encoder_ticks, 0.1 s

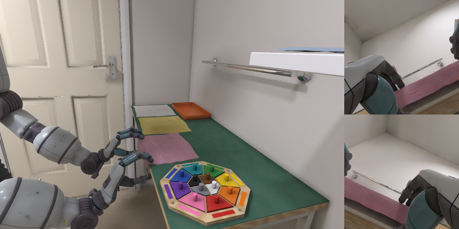R joints 5 2 -12 61 3 69 -1, 566 -96 720, 98 18 -3, 4 0 100, 57, tips 21 16 153, 29 93 154, 6 93 153. L joints 5 4 -15 61 7 69 -4, 566 99 718, 99 -17 -5, -4 1 -100, 56, tips 21 -16 154, 30 -93 154, 6 -92 153. Torso joints 558. Base. Camera 466 -705 1128, 28 91 -31, 96 -29 3
2102,2076,1907,2737,2084,2838,2037,57,21,16,153,29,93,154,6,93,153,2104,2097,1872,2741,2130,2832,2005,56,21,-16,154,30,-93,154,6,-92,153,558,0,0,2048

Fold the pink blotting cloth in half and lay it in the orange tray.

2090,2078,1907,2765,2084,2821,2036,62,21,16,153,29,98,154,6,99,154,2091,2100,1873,2768,2131,2818,2003,59,21,-16,154,30,-97,155,6,-95,153,559,0,0,2048
